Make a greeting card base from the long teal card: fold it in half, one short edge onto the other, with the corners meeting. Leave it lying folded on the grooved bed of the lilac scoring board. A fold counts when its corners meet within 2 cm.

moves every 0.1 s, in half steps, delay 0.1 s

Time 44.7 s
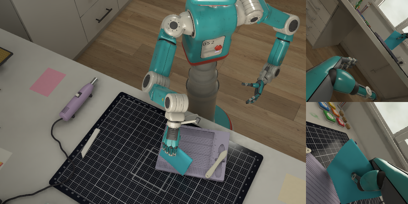C554 R493749381498599485477485404000t511532578i511541582m503537581r492536580l482537572e478743446 L570796470403493478482465592063t510508581i514431582m503430583r492430580l481431568e612751523

R499480506492500499500m500495498r500499500
R499484506494500499500t498515491i495486494m500494498l500499500
R500490504i493487495r500498500l500499500
hold
Rt500516491i495485494m501495498l500499500
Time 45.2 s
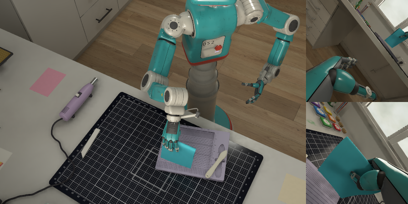C554 R494744382499598479477479405000t514532578i518540583m502537581r492535581l482536572e477743446 L570796470403493478482465592063t510508581i514431582m503430583r492430580l481431568e612751523

Ri497484493r500499500l500499500
Rt501517490i497483493m501494498
R498498502l500499500
Rr500499500
Ri497483492l500499500
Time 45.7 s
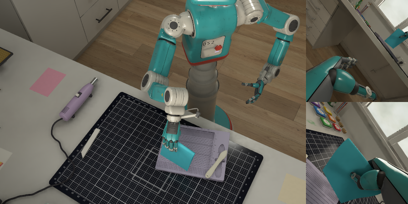C554 R494744382499598479477479405000t513532579i513540583m503536582r491533581l482535572e477743446 L570796470403493478482465592063t510508581i514431582m503430583r492430580l481431568e612751523

Rt499518489m500493497r500498499l500499500
hold
hold
Ri497482492m500495497
hold
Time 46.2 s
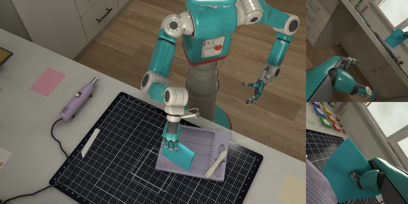C554 R494744382499598479477479405000t515532579i516540583m503535582r491531580l481533572e477743446 L570796470403493478482465592063t510508581i514431582m503430583r492430580l481431568e612751523

hold
Rl500499500
hold
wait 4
R498496502 L498498502
R498486504498500500500e504488500 L498486502e500488496
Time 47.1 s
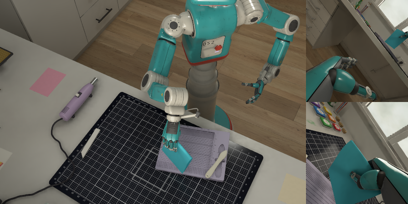C554 R494744382499598479477479405000t513532579i513540584m503534581r491531580l481532572e477743446 L570796470403493478482465592063t510508581i514431582m503430583r492430580l481431568e612751523

R498468504e508474501 L500470502e502472496
R500454504e516462500 L500456502e504458498
R500446502e520456498 L500446502e506452499
R500450502e516456498 L498450500e504454500
R498458502e512460501 L498458502e500460498
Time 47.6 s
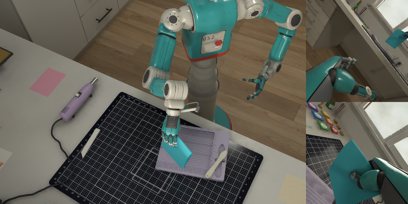C554 R494736382499598478477479405000t513532579i513540584m503534581r491531580l481532572e480735446 L570788470403493478482465592063t510508581i514431582m503430583r492430580l481431568e613743523

R498464502e512462503 L498462502e498462496
R498466502e515462504 L500464502e496464496
R500474502e513468507 L498472502e493470495
Re512484503
hold
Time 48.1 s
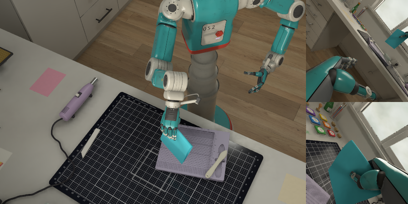C554 R494725382498598478477479405000t513532579i513540584m503534581r491531580l481532572e483726447 L570777470403493478482465592063t510508581i514431582m503430583r492430580l481431568e612733523

R498500502
R498498502500500500500
hold
R498500504498500500500t500517490i500482492 L500498502
R503508508490498501500t499514492i500484493m500497498
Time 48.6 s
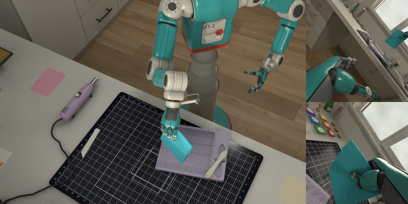C554 R494725382498598478477479405000t513532579i513540584m503534581r491531580l481532572e483726448 L570777470403493478482465592063t510508581i514431582m503430583r492430580l481431568e612732523

R505520511484498504500t499512494i500485494m500498499
R507524511480498504500t499511495i500486495
R508528513478498504500t499510495
R510538515473498507500t498509496i500487495
R512548519467498508500r500499500
